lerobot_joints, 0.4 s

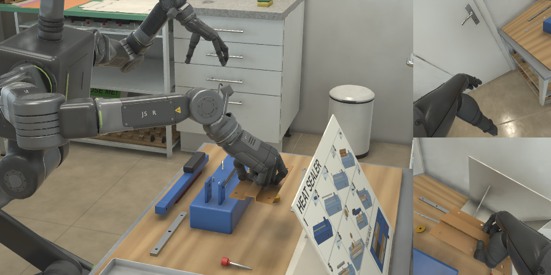R joints 118 58 -106 86 86 -52 43, 638 -330 153, 4 24 -97, 99 -14 1, 10, tips 18 29 107, 17 64 108, 6 45 63, -10 43 56, -22 42 50. L joints 16 68 35 125 76 -102 21, 386 427 195, 0 0 -100, -100 0 0, 96, tips 15 12 123, 21 -106 124, 4 -106 125, -13 -107 122, -28 -104 102. Torso joints 174. Base. Camera 736 -1506 753, -16 91 -39, 98 17 -1
{"right_j1.pos": 117.6, "right_j2.pos": 58.2, "right_j3.pos": -105.6, "right_j4.pos": 85.6, "right_j5.pos": 85.6, "right_j6.pos": -52.4, "right_j7.pos": 43.3, "right_grip.pos": 11, "right_thumb_x.pos": 18.0, "right_thumb_y.pos": 29.3, "right_thumb_z.pos": 106.5, "right_index_x.pos": 17.5, "right_index_y.pos": 63.9, "right_index_z.pos": 108.3, "right_middle_x.pos": 6.4, "right_middle_y.pos": 45.1, "right_middle_z.pos": 62.6, "right_ring_x.pos": -9.8, "right_ring_y.pos": 43.1, "right_ring_z.pos": 55.8, "right_little_x.pos": -22.1, "right_little_y.pos": 41.6, "right_little_z.pos": 50.5, "left_j1.pos": 15.8, "left_j2.pos": 68.2, "left_j3.pos": 35.0, "left_j4.pos": 124.7, "left_j5.pos": 75.6, "left_j6.pos": -101.8, "left_j7.pos": 21.3, "left_grip.pos": 100, "left_thumb_x.pos": 15.0, "left_thumb_y.pos": 12.0, "left_thumb_z.pos": 123.1, "left_index_x.pos": 21.1, "left_index_y.pos": -105.6, "left_index_z.pos": 124.2, "left_middle_x.pos": 4.0, "left_middle_y.pos": -106.2, "left_middle_z.pos": 125.3, "left_ring_x.pos": -12.6, "left_ring_y.pos": -106.9, "left_ring_z.pos": 121.5, "left_little_x.pos": -28.1, "left_little_y.pos": -104.4, "left_little_z.pos": 102.2, "t1.pos": 173.6, "forward.pos": 0.0, "left.pos": 0.0, "turn_left.pos": 0.0}

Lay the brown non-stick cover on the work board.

{"right_j1.pos": 112.1, "right_j2.pos": 58.2, "right_j3.pos": -109.9, "right_j4.pos": 86.4, "right_j5.pos": 81.0, "right_j6.pos": -43.4, "right_j7.pos": 47.1, "right_grip.pos": 0, "right_thumb_x.pos": 18.0, "right_thumb_y.pos": 34.4, "right_thumb_z.pos": 103.6, "right_index_x.pos": 18.3, "right_index_y.pos": 56.8, "right_index_z.pos": 104.3, "right_middle_x.pos": 6.4, "right_middle_y.pos": 44.3, "right_middle_z.pos": 63.0, "right_ring_x.pos": -10.0, "right_ring_y.pos": 43.0, "right_ring_z.pos": 55.6, "right_little_x.pos": -21.6, "right_little_y.pos": 41.7, "right_little_z.pos": 51.2, "left_j1.pos": 15.7, "left_j2.pos": 68.1, "left_j3.pos": 34.9, "left_j4.pos": 124.8, "left_j5.pos": 75.5, "left_j6.pos": -101.7, "left_j7.pos": 21.2, "left_grip.pos": 100, "left_thumb_x.pos": 15.0, "left_thumb_y.pos": 12.0, "left_thumb_z.pos": 123.1, "left_index_x.pos": 21.1, "left_index_y.pos": -105.6, "left_index_z.pos": 124.2, "left_middle_x.pos": 4.0, "left_middle_y.pos": -106.2, "left_middle_z.pos": 125.3, "left_ring_x.pos": -12.6, "left_ring_y.pos": -106.9, "left_ring_z.pos": 121.5, "left_little_x.pos": -28.1, "left_little_y.pos": -104.4, "left_little_z.pos": 102.2, "t1.pos": 174.4, "forward.pos": 0.1, "left.pos": -0.1, "turn_left.pos": 0.0}
